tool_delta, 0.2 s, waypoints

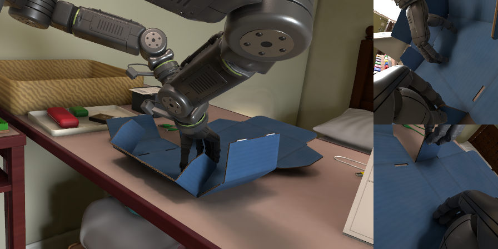R 43 310 787, 0 100 1, 50 -1 87, 61, tips 12 2 104, 17 76 106, 3 75 105, -10 77 102, -24 78 91. L 14 257 936, 24 95 19, -58 -2 81, 0, tips 11 -33 105, 17 -45 105, 3 -44 105, -11 -42 103, -24 -41 92. Base. Camera 1124, 3 27 96, 100 -10 0

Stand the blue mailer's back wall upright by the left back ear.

R499498510501500500498t501502500i500500500m500500501r500500500l500500500 L524497498501465500500t504486494i500505498m501505498r501503499l500500500 B500500500
